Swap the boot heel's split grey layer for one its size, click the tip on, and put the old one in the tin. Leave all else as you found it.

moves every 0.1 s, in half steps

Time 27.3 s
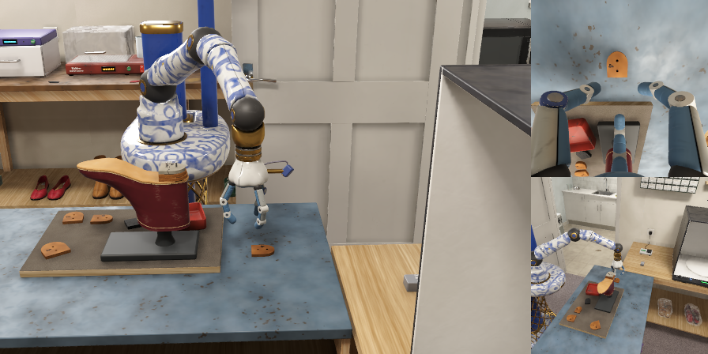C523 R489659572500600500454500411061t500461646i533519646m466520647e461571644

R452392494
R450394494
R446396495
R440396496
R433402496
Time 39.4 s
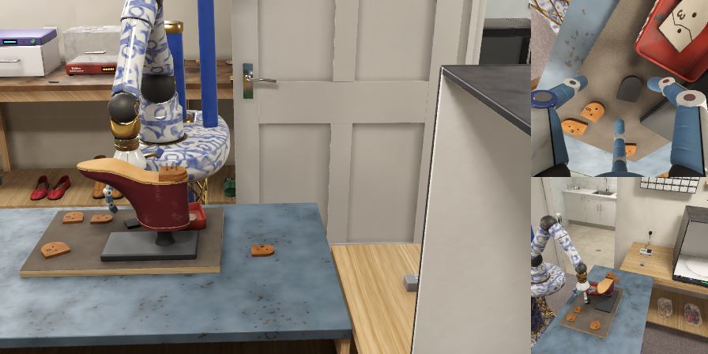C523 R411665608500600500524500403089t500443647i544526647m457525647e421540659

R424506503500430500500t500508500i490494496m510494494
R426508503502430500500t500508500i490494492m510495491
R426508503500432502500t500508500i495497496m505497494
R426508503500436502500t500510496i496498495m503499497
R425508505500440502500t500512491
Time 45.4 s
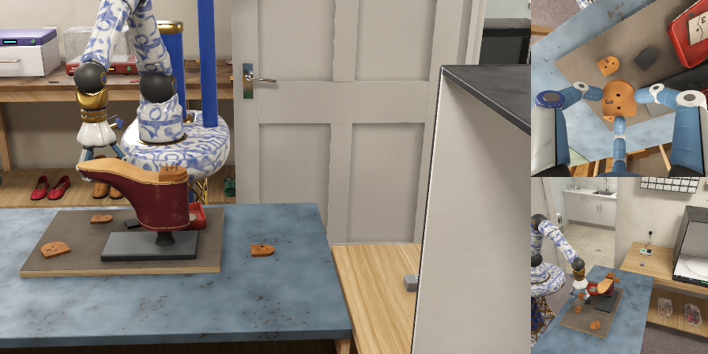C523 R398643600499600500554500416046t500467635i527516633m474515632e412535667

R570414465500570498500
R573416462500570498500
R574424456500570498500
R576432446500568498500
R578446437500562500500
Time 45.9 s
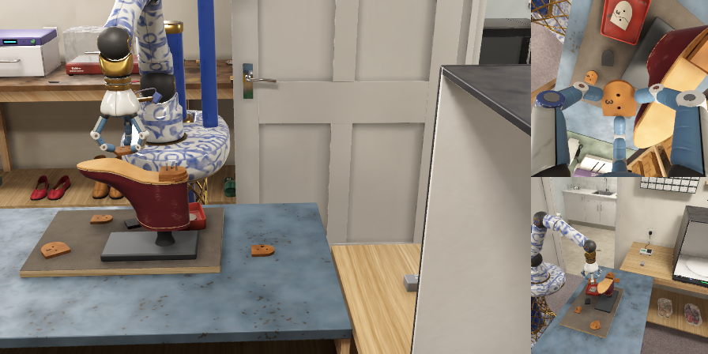C523 R415623591500600500500500400046t500467635i527516633m475515632e420535667

R578456430500556500500
R574470427498548500500
R567480430498538498500
R550490445498526498500
R532498462498514500500
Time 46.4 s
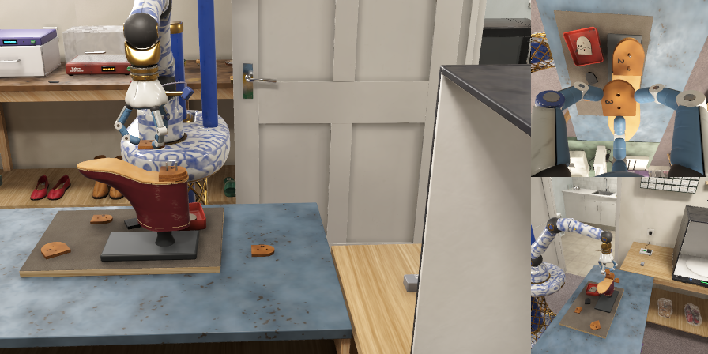C523 R435614572500600500456500410046t500467635i527516633m475515632e428545653

R516500483498506500500
hold
R500500500
hold
hold
hold
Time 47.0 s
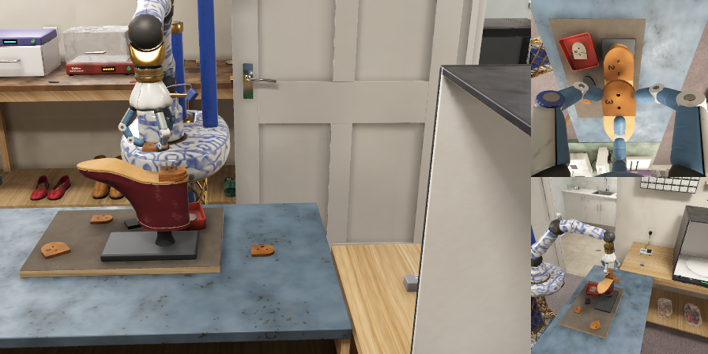C523 R437614570500600500454500411046t500467635i527516633m475515632e429546651

hold
R518504500502502498500
R535510501505504497500
R541524500507506495500
R535532499507506495500
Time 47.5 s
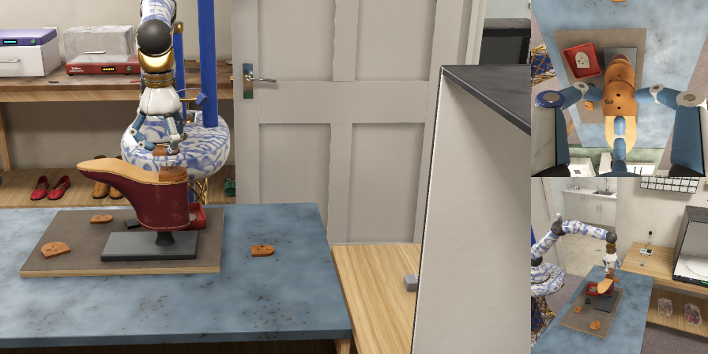C523 R443616570502600503452503412046t500467635i527516633m475515632e431549649

R520530500
R508522502
R502512502
R500508500t500505499i492494496m508497496
R500506498
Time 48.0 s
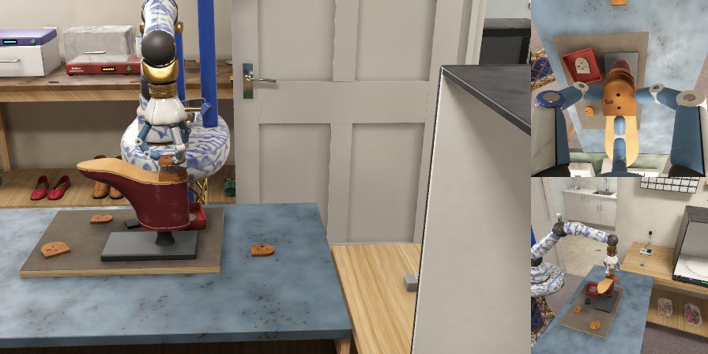C523 R446622570503600504450505413046t500467636i527515633m475515632e432550648

R500506500
R498510500
R500514500
R500518500
R502520500
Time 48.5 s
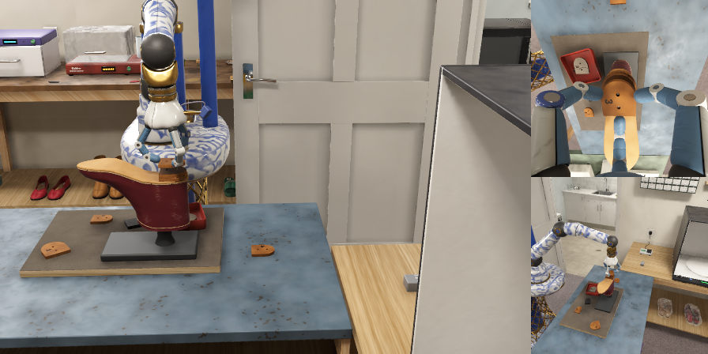C523 R445624570503600504450505413046t500467636i527515632m475515632e432550647

R502522500
R502522500
R502522500
R502522500
hold
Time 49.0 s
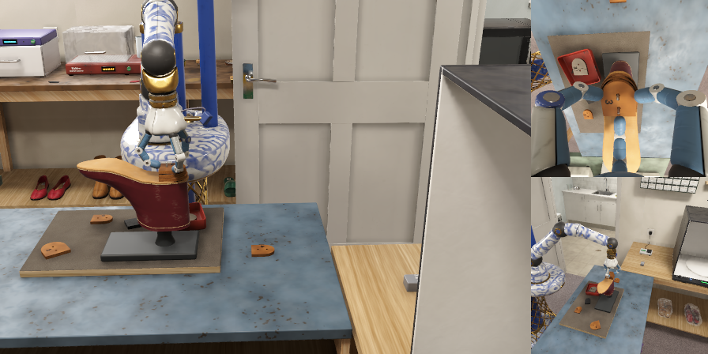C523 R445627570504600504450505413047t500467635i527515632m475515632e432551647

R500514500
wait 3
R500508500t500503499i496497498m504497498
R500504500t500501500i499500500m501500500
R500502500t500499501i501500500m499500500
R500500500i502501501m498501501
Rt500497504i503501503m497502503
R500498500t500498503
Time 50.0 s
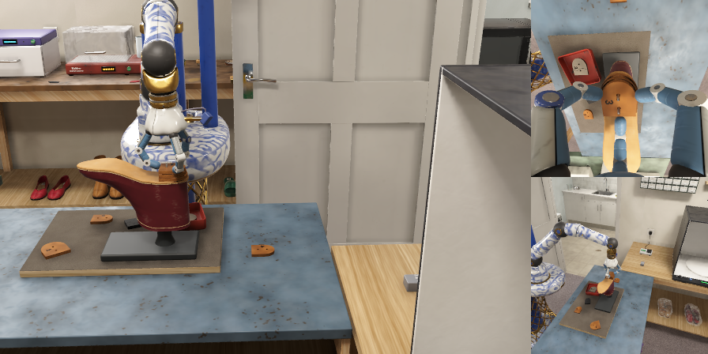C523 R445627570503600504450505413049t500466635i528516633m474517632e432551647

R500496500t500498502i501501502
R500490500
R502478500t500501498i501501501m499500501
R508468500t500501499m498500502
R533462499
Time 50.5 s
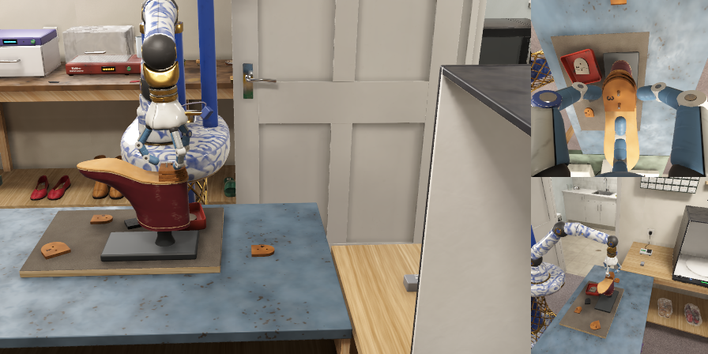C523 R446623570503600504450505413054t500465637i530517636m471518635e432550648

R562466498
R586486499500500502500
R600510502
R599542504498498500500
R591566506498498500500m499499500
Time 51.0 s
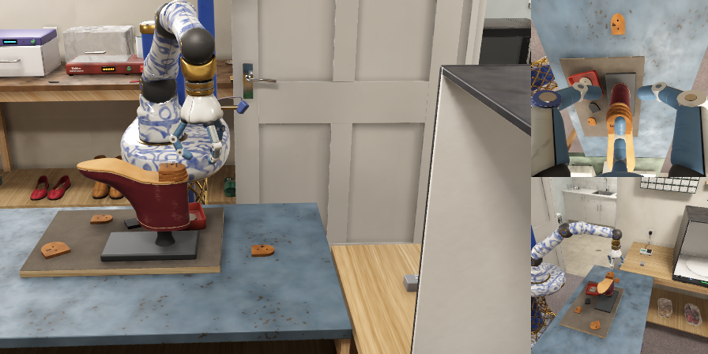C523 R465621570502600504450504413055t500465637i530518636m470518636e442556645

R576586507498498502500e547528498
R566596507496498501500e546530497
R560602508
R553604509496498499500
R548606506
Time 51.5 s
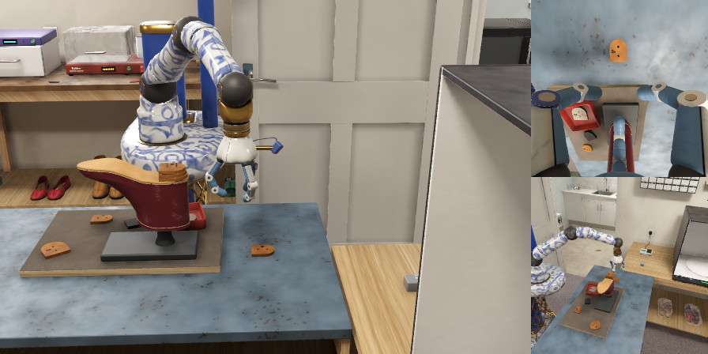C523 R485647572501600502452502412055t500465637i530518636m469517636e453565644

R546606505498498500500
R542600505498498500500
R536590505498498502500
R526570503498498500500
R516548501
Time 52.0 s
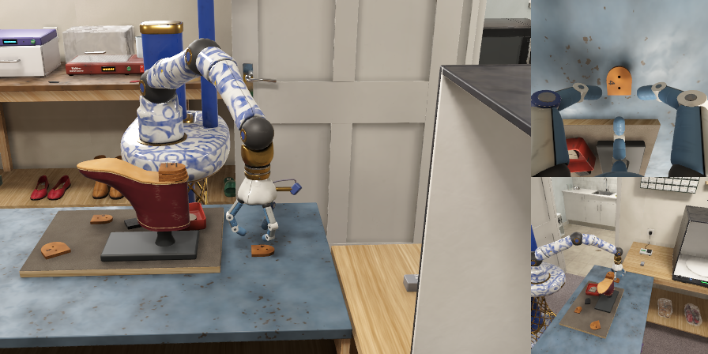C523 R495672573500600501454500411055t500465637i530518636m469517636e460578640

R506524501
hold
hold
hold
hold
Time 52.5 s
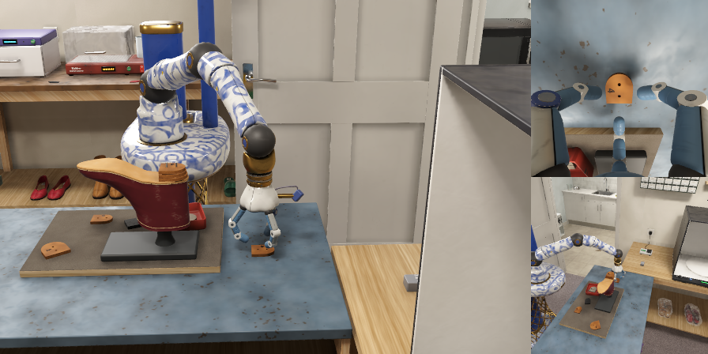C523 R496675573500600500454500411055t500465637i530518636m469517636e461580640

R502514500
R502530500
R502534500
R500526500
R500514500
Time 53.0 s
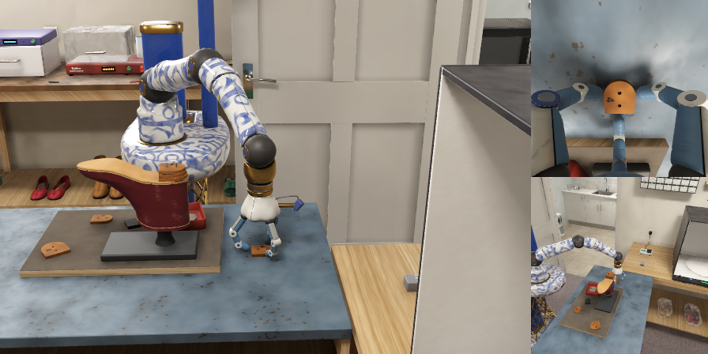C523 R496681574500600500454500411055t500465637i530518636m469517636e462583639

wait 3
R500500500
Rt500502498i497498497m503499497
Rt500505495i495497496m505498496
R500500500t500505496i496497497
Ri496498499m504498499
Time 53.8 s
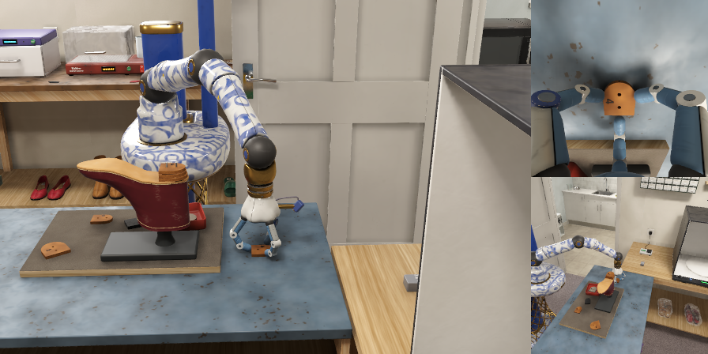C523 R496682573500600500454500411045t500469633i526515633m474515633e462584638

Ri497498500m503498500
Rt500498502i499499499m501499499
Rt500500502i496498498m503498498
Rt500503500i494496496m506497496
Rt500504499i493496497m506497497
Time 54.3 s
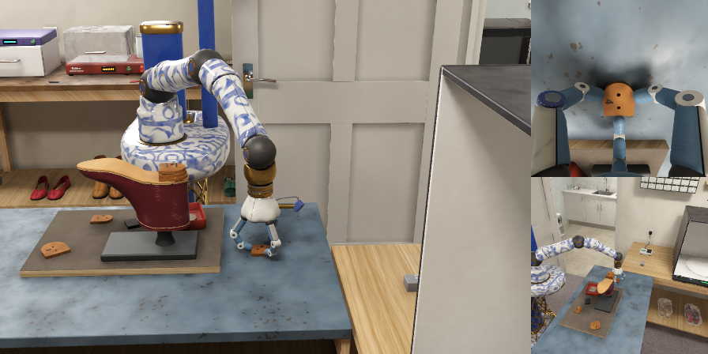C523 R496682573500600500454500411044t500468634i525514632m475514632e462584638

R500502500t500505498
R500504500
hold
R500504500
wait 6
R500496500
R498488500i494495497m505496498
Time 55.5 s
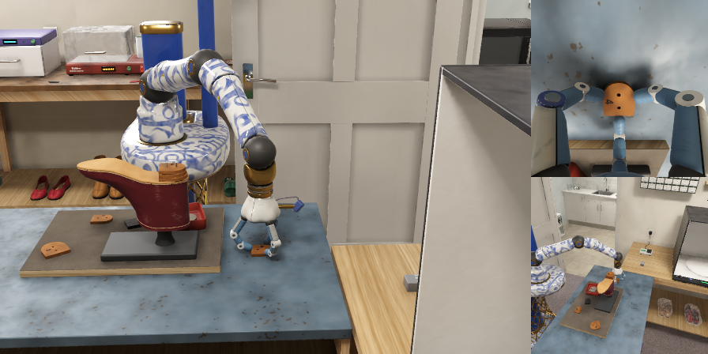C523 R496682573500600500454500411044t500469634i525515633m475514632e462584638

R496470499
R492452500
R484430501
R474414499
R468402497
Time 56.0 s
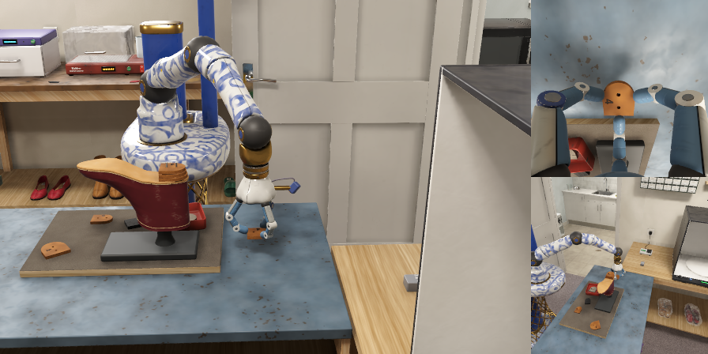C523 R493667573501600500454500411044t500468634i525514633m475514632e459574641

R464398499500500502500
R460396498
R456398497
R450400494
R446402493
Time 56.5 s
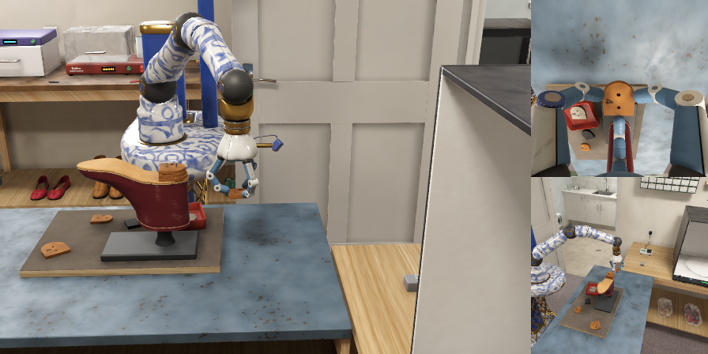C523 R483644572500600499454499411044t500468634i525514633m475514632e451561646

R438408493
R432416494t500506497i495494497m504496498
R422426494
R411436494
R401450494
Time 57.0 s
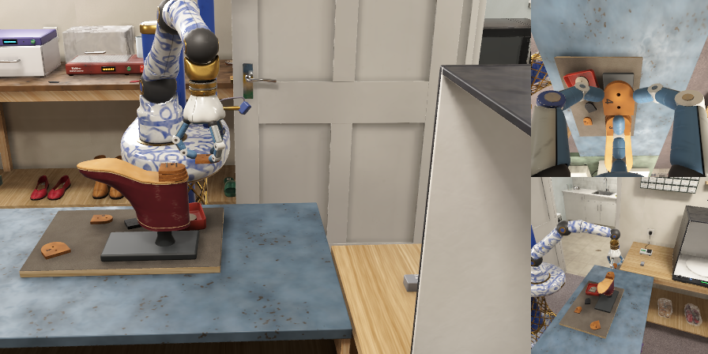C523 R466621571500600499454500411044t500468634i526514633m475513632e441552649

R399464496
R402478498
R413486498
R433492500
R455496501m504498499
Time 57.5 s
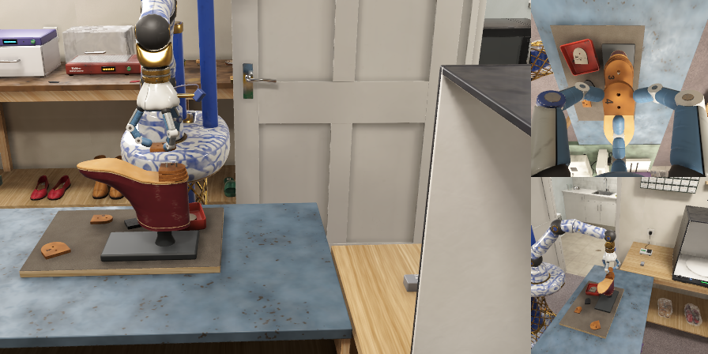C523 R440614570501600500454500411044t500468634i526514633m475513632e431547651

R478498499
hold
hold
hold
hold
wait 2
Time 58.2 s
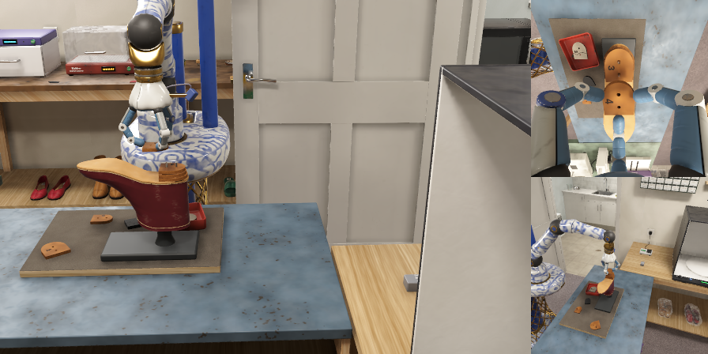C523 R437614570500600500454500411044t500468634i526514633m475513633e430547651

R518504502
R534510503502502502500
R542522503
R536532501502504502500
R520530500
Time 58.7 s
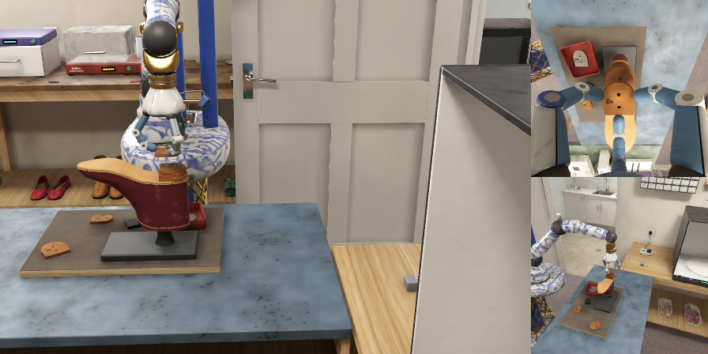C523 R443617570499600501453500412044t500468634i526514633m475513633e433548650

R508522500
R500514500
R500508500
R500506500
R500506500
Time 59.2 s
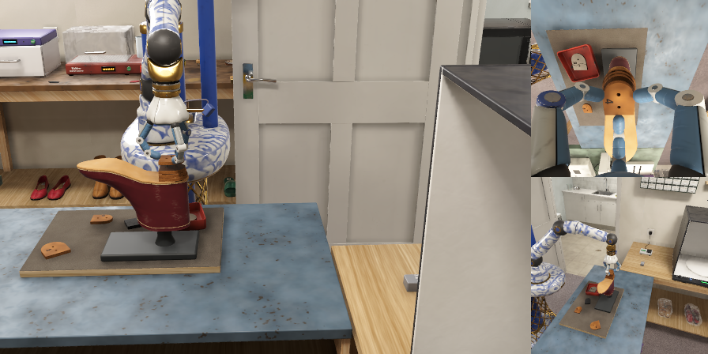C523 R445622570498600501452500412044t500468634i526514633m475513633e434549650

R500510500
R500512500
R500516500
R500518500
R500520500
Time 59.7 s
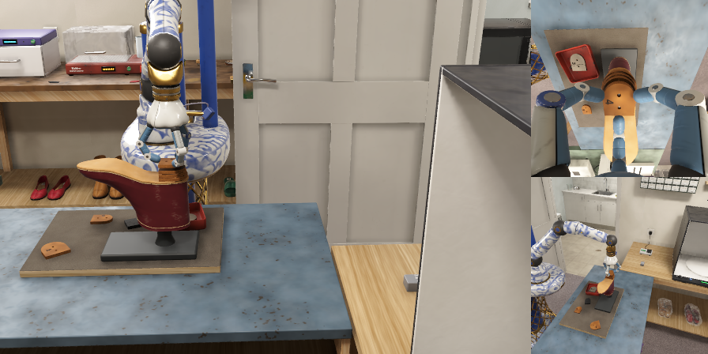C523 R445624570499600501452500412044t500469634i526514632m475514632e434549649

R500520500
hold
hold
R500512500t500505499m505498499
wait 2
R500508500t500503499i497497499m503499500
R500504500t500500499i499500500m500499500
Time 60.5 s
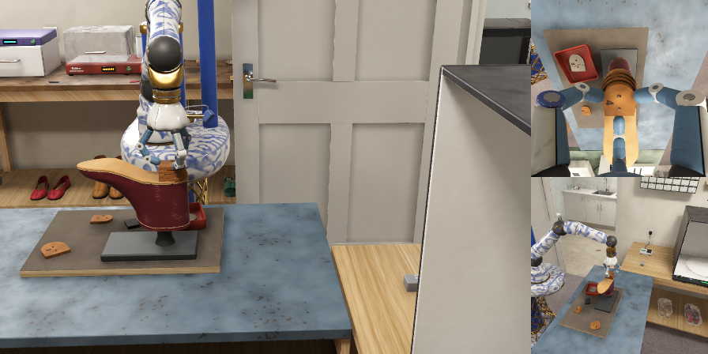C523 R445625570498600501452500412044t500469633i527514632m474514632e434549649

R500502500t500499501i501500500m499500500
Rt500498502i502501500m498501500
R500500500t500497504i503501502m497502501
R500498500i502501502
R500494500t500500501i502501502
R500490500t500501499i501501502m498502503
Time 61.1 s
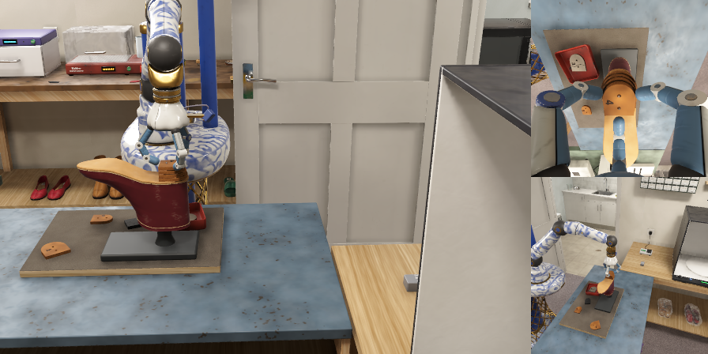C523 R445625570498600501452500412051t500466636i530516634m471516633e434549649

R498482502t500500499i501501501
R494476507i500501501
R485478523500498500500
R472484545500494500500
R458490567500490500500
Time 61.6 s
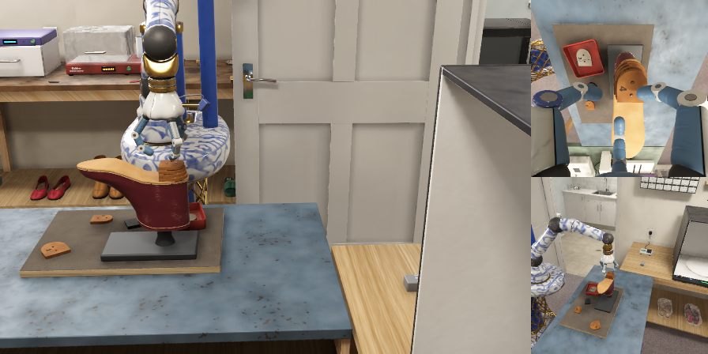C523 R441620577499600501454500411053t500466635i530517635m470517636e432545655

R448498583502488500500
R448522585502484500500
R449546579500482500500
R455570562500480500500
R458588546502480500500
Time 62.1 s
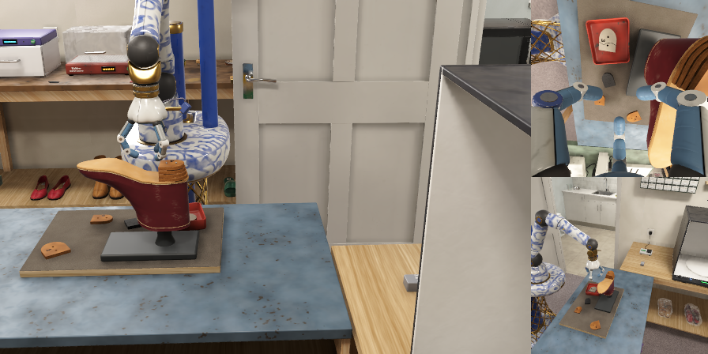C523 R428631596499600500469500405053t500466635i530517635m470517636e425534670

R463600531502480498500
R465604521500480498500
R464604515500480500500
R465602511500482500500
R466596507498486500500
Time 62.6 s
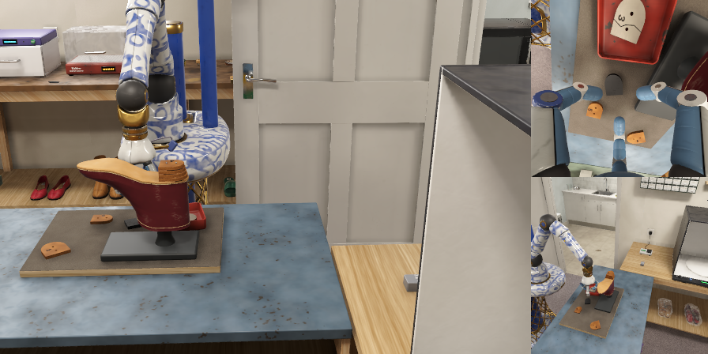C523 R420656601500600501484501401053t500466635i530517635m470517636e423539661

R468584508498490500500
R474562507500494500500
R481542504500496500500
R491522502
R498506502
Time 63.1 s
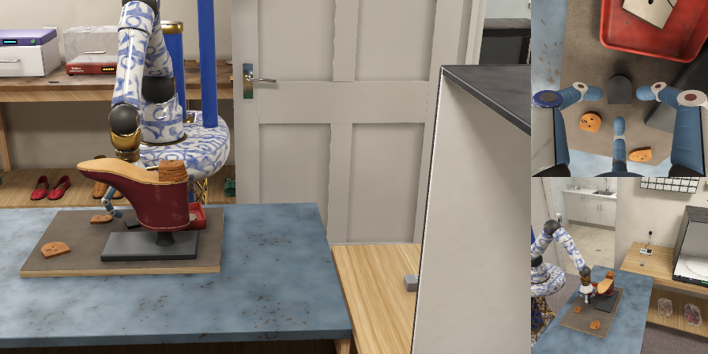C523 R414671602500600500490500401053t500466635i530517635m470517636e420544653

hold
hold
hold
R500516500500498500500
R500530500
R500534500500498500500
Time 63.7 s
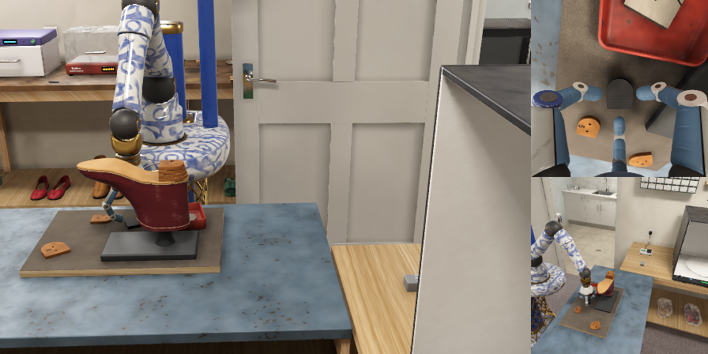C523 R414675602500600500491500400053t500466635i530517635m470517636e420546651

R500526500
R500514502
hold
hold
hold
Rt500506497i496498497m504498497
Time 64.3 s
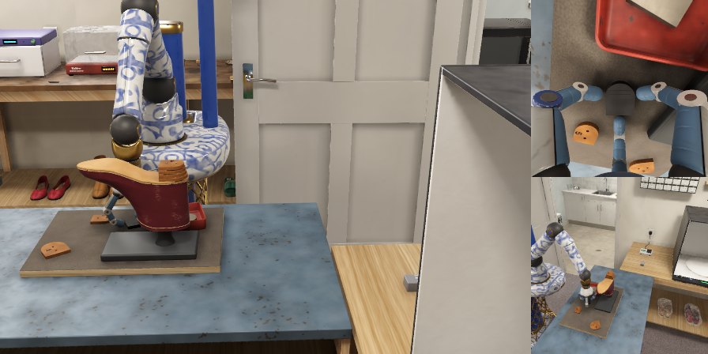C523 R414677602500600500491500400053t500466635i530517635m470517636e419548649

R500500500
Rt500504498i496498498m504498498
Ri497498499m503498499
Ri498499500m505497500
R500500500t500497502i498499499m502499499
Rt500500501i495497497m504498497
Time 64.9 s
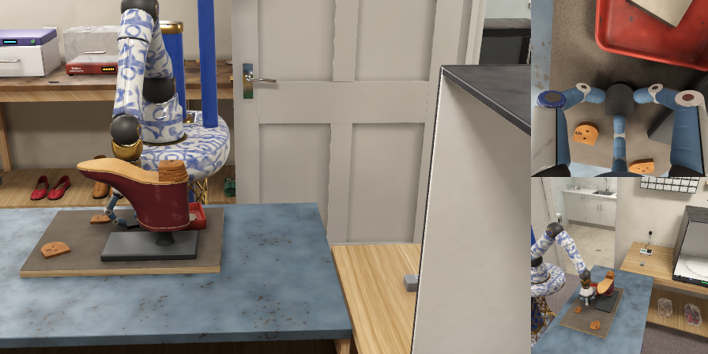C523 R414677602500600500491500400043t500470634i526515633m476514633e419548649

Rt500501500
Rt500504497i496497499m503498499
R500502500t500506496i494496499m504497500
Ri493495498m505497499
R500504500t500507496m505496498
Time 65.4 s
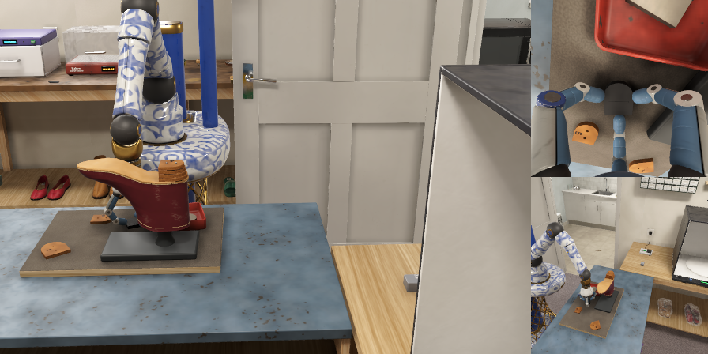C523 R414677602500600500491500400041t500469633i524514633m477513632e419548649

Ri492494497m506496498
hold
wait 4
R500500500m505495499
R500492500i493493496
R502478500
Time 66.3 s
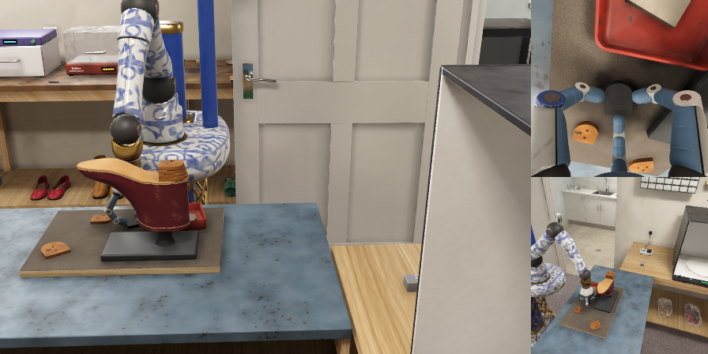C523 R414677602500600500491500400041t500469633i524514633m477512632e419547649

R507460497500502500500
R513438495500506500500
R520416490500508500500
R525400487500512500500
R527392487500516500500
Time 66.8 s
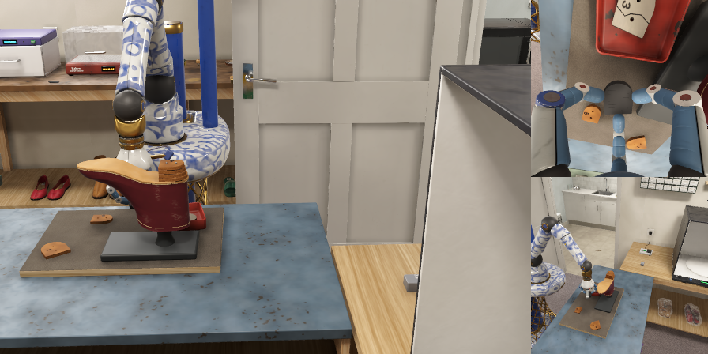C523 R418659600500600499485499401041t500469633i524514633m477512633e422540659

R530388484500518500500
R531388480502520500500
R530392473502522500500i494492496
R532394466500522500500
R535404450500520500500
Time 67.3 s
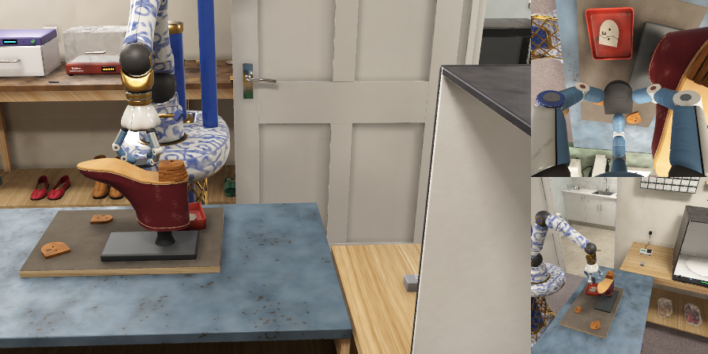C523 R426630594500600499468499405041t500469633i524513633m477512633e424535669

R537418430500518498500
R538438416500516498500
R535456411500514500500
R528474422500510500500
R520486441500506500500
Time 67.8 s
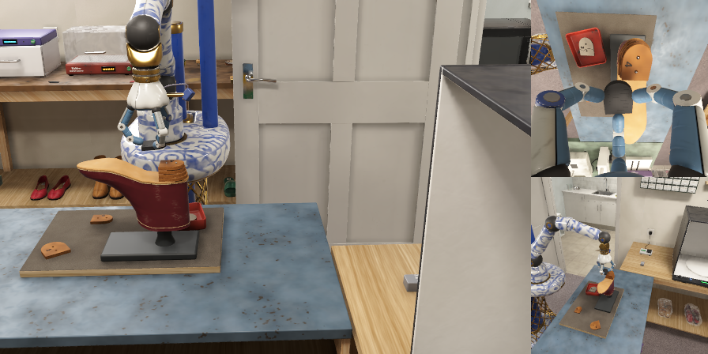C523 R435615575500600500455500410041t500469633i525513633m477511633e429543656

R512494464
R505498485498502500500
hold
hold
hold
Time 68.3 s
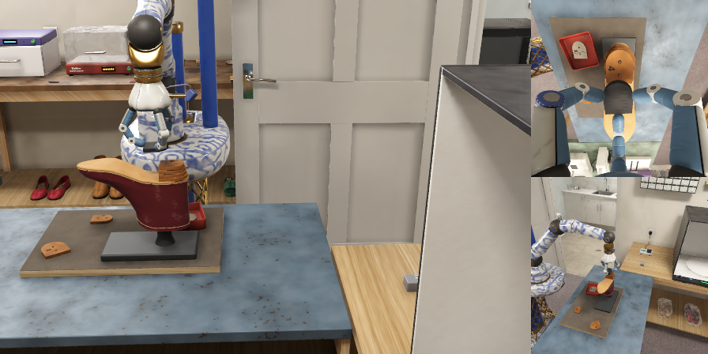C523 R436614570500600500454500411041t500469633i525513633m477511633e429547651

hold
Rm504496498
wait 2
R516504499498500502500
R533510501497502505500
R541522500494502507500
R536530501494502507500
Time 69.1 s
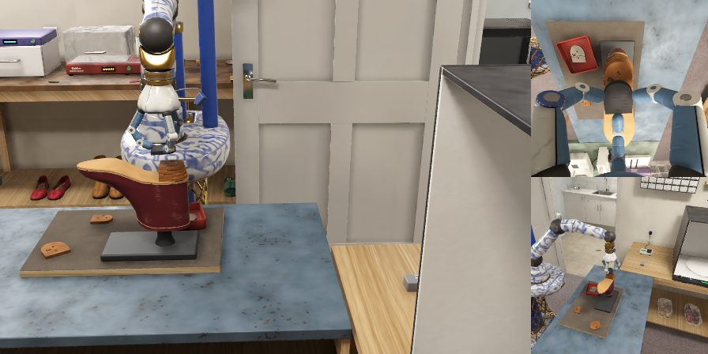C523 R441616570497600498453497412041t500469633i525513633m477511633e433547652

R520530500497502505500
R508522500
R502514500
R500508502
R500506502
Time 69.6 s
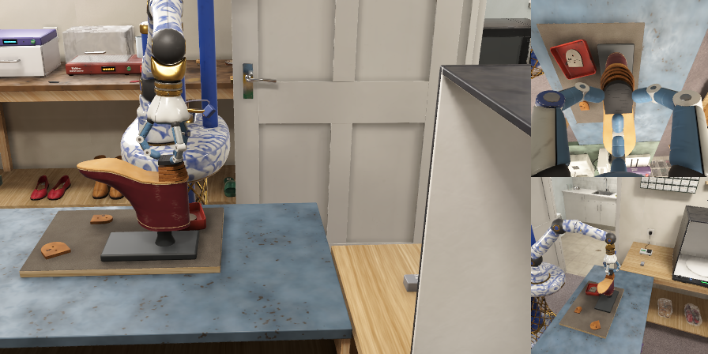C523 R444622570494600496452494412041t500469633i525513633m477511633e435547652

R500506500
R500506500
R500506500
R500508500
hold
hold
R498506500500500500500
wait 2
R500508500t500512494i488489492m510494494
R500510500t500517491i482485487m517490489
R500514500t500518491i481484486m518490489
